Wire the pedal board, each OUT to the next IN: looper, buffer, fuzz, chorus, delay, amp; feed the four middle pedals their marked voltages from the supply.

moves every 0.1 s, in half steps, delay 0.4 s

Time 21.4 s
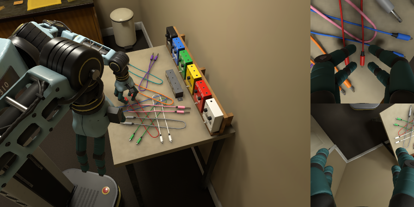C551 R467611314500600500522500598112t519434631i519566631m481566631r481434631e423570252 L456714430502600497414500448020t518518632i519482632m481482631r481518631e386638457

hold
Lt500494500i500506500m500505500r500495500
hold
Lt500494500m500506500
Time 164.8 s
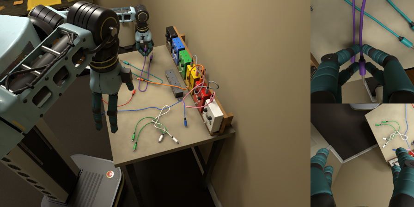C551 R471611339500600500522500597112t519434631i519566631m481566631r481434631e426570277 L473700502501600495400501498000t518506632i519490632m481488631r481512630e399639483

L437488400500446502500
L450494392498448502500
L458500387498448500500
L469504384498448500500
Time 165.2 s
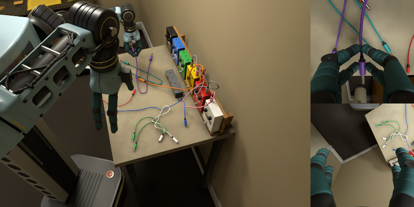C551 R470611339500600500522500597112t519434631i519566631m481566631r481434631e427570278 L460695491502600496405501470000t518506632i519490632m481488631r481512630e384643477

L477508383498448500500e477530457
L485508380498448500500
L493510381498448500500
L499510381498448500500
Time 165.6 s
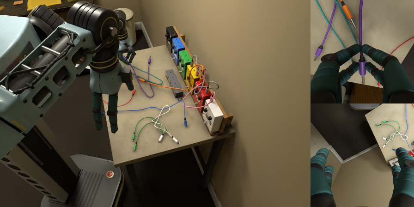C551 R471611339500600500522500597112t519434631i519566631m481566631r481434631e427570278 L453695474503600497417501444000t518506632i519490632m481488631r481512630e375648469

L503510382498448500500
L509510380498448500500
L515508381498448500500
L519508383498448500500
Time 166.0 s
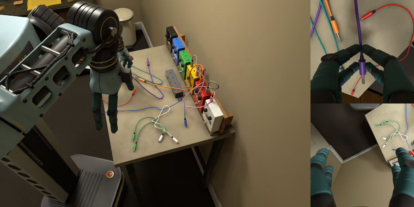C551 R471611339500600500522500597112t519434631i519566631m481566631r481434631e427570278 L451697456503600498436501423000t518506632i519490632m481488631r481512630e374654463

L525508386498448500500
L529508387498448498500
L531508387498448498500
L535506387498448498500e559542424
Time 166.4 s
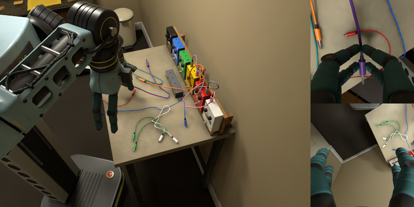C551 R471611339500600500522500597112t519434631i519566631m481566631r481434631e427570278 L453698437503600499460501408000t518506632i519490632m481488631r481512630e379661455

L537506389498448500500
L540504392498448500500
L542502394498450500500
L541500404498454498500
